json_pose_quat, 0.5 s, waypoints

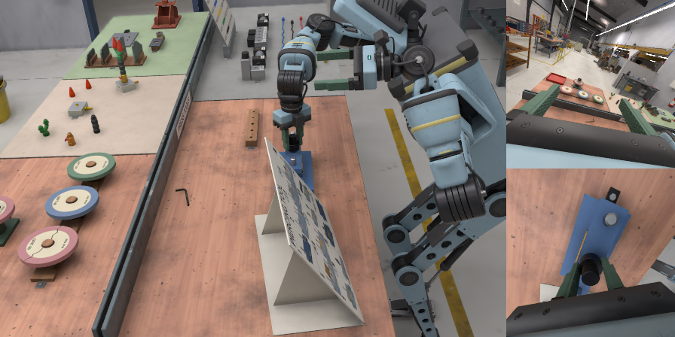R 481 77 130, 0 0 -100, -82 -57 0, 39. L 412 410 512, 99 -11 -7, -10 -98 16, 110. Base. Camera 477 1587 1013, 7 -84 -54, -100 -5 -7
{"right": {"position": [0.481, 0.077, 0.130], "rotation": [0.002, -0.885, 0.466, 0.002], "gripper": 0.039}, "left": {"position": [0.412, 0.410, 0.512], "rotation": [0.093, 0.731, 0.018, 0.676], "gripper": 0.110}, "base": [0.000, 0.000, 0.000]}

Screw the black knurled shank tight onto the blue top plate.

{"right": {"position": [0.481, 0.077, 0.129], "rotation": [-0.002, -0.708, 0.706, -0.001], "gripper": 0.027}}
